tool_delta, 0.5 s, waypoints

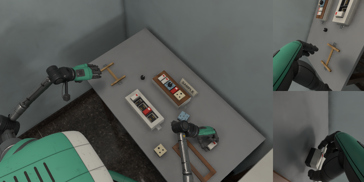R 314 1143 302, 45 67 -59, 79 1 62, 39, tips 15 10 124, 15 84 125, 7 44 74, -10 40 66, -21 39 60. L -288 989 602, -10 91 41, -97 0 -24, 96, tips 15 12 123, 21 -106 124, 4 -106 125, -13 -107 122, -28 -104 102. Base. Camera 1169, -4 88 47, 100 5 0

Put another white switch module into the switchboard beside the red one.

R499500500500500500489t500508500i500491500m500500500r500500500l499500499 L500500499500501500500 B500499500
